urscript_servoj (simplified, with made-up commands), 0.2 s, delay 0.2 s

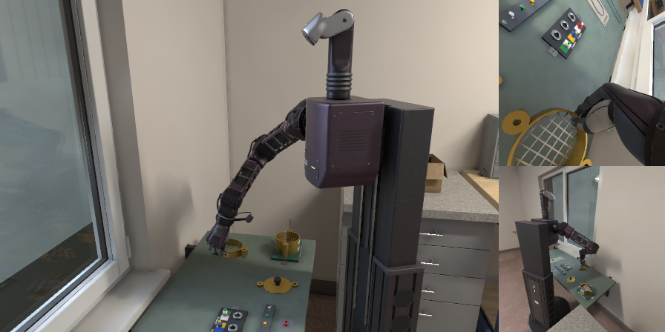R joints 27 61 -72 108 30 -49 6, 359 -254 118, -2 -43 -90, 62 70 -35, 0, tips 13 32 104, 18 45 106, 4 42 105, -10 39 102, -23 40 92. Torso joints 789. Base. Camera 434 909 776, -15 -95 -28, -99 16 -2
servoj([0.4705, 1.0590, -1.2583, 1.8787, 0.5295, -0.8471, 0.1077])
rq_move(255)
set_thumb([0.013, 0.032, 0.104])
set_index([0.018, 0.045, 0.106])
set_middle([0.004, 0.042, 0.105])
set_ring([-0.010, 0.039, 0.102])
set_little([-0.023, 0.040, 0.092])
set_torso([0.789])
set_base([0.000, 0.000, 0.0000])

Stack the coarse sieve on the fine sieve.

servoj([0.5847, 1.1773, -1.2521, 2.0913, 0.6476, -0.9830, 0.1170])
set_thumb([0.013, 0.043, 0.100])
set_index([0.017, 0.038, 0.103])
set_middle([0.004, 0.038, 0.103])
set_base([0.000, 0.000, -0.0001])
